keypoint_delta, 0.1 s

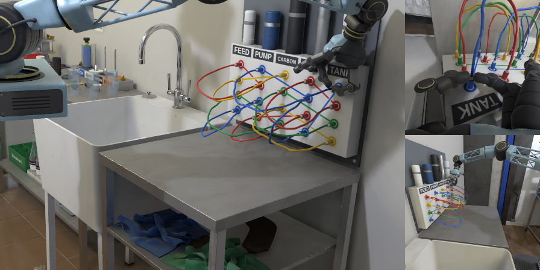R 398 325 1545, -16 92 35, -63 -37 68, 6, tips 0 -17 157, 30 114 166, 0 12 158, -30 106 170. Base. Camera 1436, 1 30 95, 100 -5 0

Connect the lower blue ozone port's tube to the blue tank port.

R499499498525514475478486527t500482501i500511491m500520502r500516489
